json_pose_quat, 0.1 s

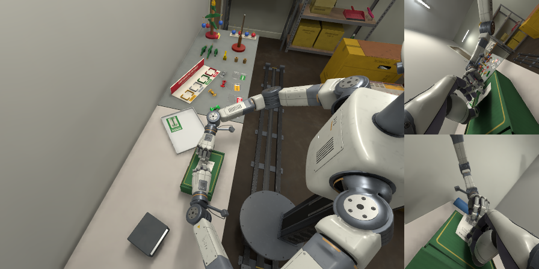R 507 49 82, -8 62 -78, -11 78 62, 0, tips 21 44 80, 17 50 125, 6 44 74, -10 40 66, -22 38 60. L 498 124 107, 39 -54 -75, -6 79 -60, 20, tips 15 -29 125, 24 -64 125, 6 -65 126, -10 -40 66, -21 -39 59. Base. Camera 372 459 909, 21 -55 -81, -92 -39 2
{"right": {"position": [0.507, 0.049, 0.082], "rotation": [0.021, 0.066, -0.942, -0.329], "gripper": 0.000, "thumb": [0.021, 0.044, 0.080], "index": [0.017, 0.050, 0.125], "middle": [0.006, 0.044, 0.074], "ring": [-0.010, 0.040, 0.066], "little": [-0.022, 0.038, 0.060]}, "left": {"position": [0.498, 0.124, 0.107], "rotation": [0.178, -0.092, 0.930, -0.307], "gripper": 0.020, "thumb": [0.015, -0.029, 0.125], "index": [0.024, -0.064, 0.125], "middle": [0.006, -0.065, 0.126], "ring": [-0.010, -0.040, 0.066], "little": [-0.021, -0.039, 0.059]}, "base": [0.000, 0.000, 0.000]}

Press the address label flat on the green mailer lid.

{"right": {"position": [0.507, 0.049, 0.076], "rotation": [0.022, 0.066, -0.943, -0.325], "index": [0.018, 0.044, 0.123], "middle": [0.006, 0.043, 0.074], "ring": [-0.010, 0.040, 0.067], "little": [-0.022, 0.038, 0.059]}, "left": {"position": [0.498, 0.126, 0.107], "rotation": [0.176, -0.088, 0.939, -0.281], "gripper": 0.021, "thumb": [0.014, -0.029, 0.125]}}
